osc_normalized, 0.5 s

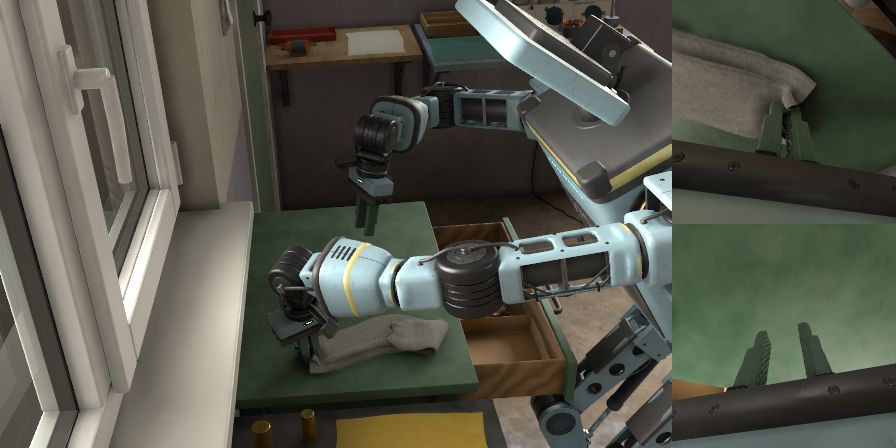R 498 -263 213, 16 6 -98, 33 -94 0, 31. L 646 34 122, -8 -17 -98, 94 31 -14, 7. Base. Camera 683 1229 1058, -7 -87 -49, -99 11 -6

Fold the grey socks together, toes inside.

[0.000, 0.000, 0.000, 0.000, 0.000, 0.000, 0.44, -0.039, -0.017, -0.007, -0.029, 0.071, -0.008, 0.86, 0.000, 0.000, 0.000]
